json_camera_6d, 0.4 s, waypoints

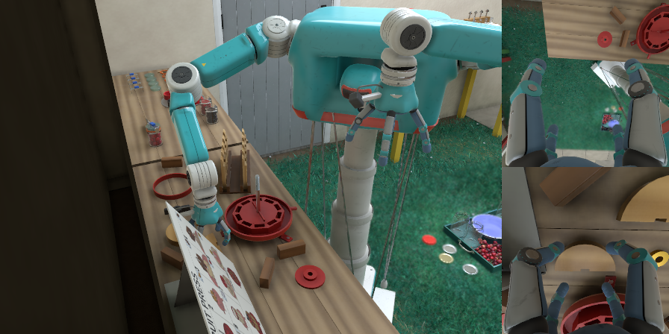R -116 202 1179, 4 85 53, 40 -50 77, 78, tips 0 -46 123, 45 0 123, 0 45 123, -45 0 123. L 269 -50 818, 3 84 53, -93 -17 32, 126, tips 0 73 123, 73 0 123, 0 -73 123, -73 0 123. Base. Camera 1664, -3 -85 -53
{"right": {"position": [-0.116, 0.202, 1.179], "rotation": [-0.916, -0.177, 0.360, 0.399, -0.502, 0.768], "gripper": 0.078, "thumb": [0.000, -0.046, 0.123], "index": [0.045, 0.000, 0.123], "middle": [0.000, 0.045, 0.123], "ring": [-0.045, 0.000, 0.123]}, "left": {"position": [0.269, -0.050, 0.818], "rotation": [-0.359, 0.510, -0.782, -0.933, -0.165, 0.321], "gripper": 0.126, "thumb": [0.000, 0.073, 0.123], "index": [0.073, 0.000, 0.123], "middle": [0.000, -0.073, 0.123], "ring": [-0.073, 0.000, 0.123]}, "base": [0.000, 0.000, 0.000]}

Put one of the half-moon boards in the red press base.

{"right": {"position": [-0.115, 0.228, 1.196], "rotation": [-0.914, -0.180, 0.364, 0.403, -0.502, 0.765], "gripper": 0.078, "thumb": [0.000, -0.045, 0.124], "index": [0.046, 0.000, 0.123], "middle": [0.000, 0.046, 0.123], "ring": [-0.046, 0.000, 0.123]}, "left": {"position": [0.269, -0.050, 0.818], "rotation": [-0.359, 0.509, -0.782, -0.933, -0.166, 0.321], "gripper": 0.126, "thumb": [0.000, 0.073, 0.123], "index": [0.073, 0.000, 0.123], "middle": [0.000, -0.073, 0.123], "ring": [-0.073, 0.000, 0.123]}, "base": [0.000, 0.000, 0.000]}
